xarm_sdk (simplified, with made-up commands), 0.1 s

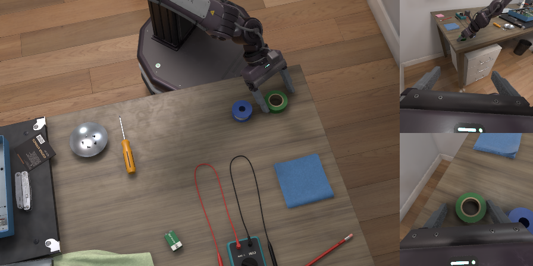R 505 -361 777, 63 -21 -74, -30 -95 1, 84. L 348 65 958, 24 -85 -47, -97 -26 -3, 110. Camera 731 -1031 1969, -26 36 -90, 84 54 -4
right.set_servo_cartesian([505.4, -360.9, 777.3, 179.5, -41.9, -17.4])
right.set_gripper_position(652)
left.set_servo_cartesian([347.6, 64.6, 957.8, -176.1, -62.2, -78.6])
left.set_gripper_position(850)

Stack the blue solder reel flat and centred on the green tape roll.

right.set_servo_cartesian([503.3, -362.2, 778.6, 179.9, -41.9, -17.6])
left.set_servo_cartesian([345.2, 64.7, 958.3, -176.0, -62.2, -78.7])
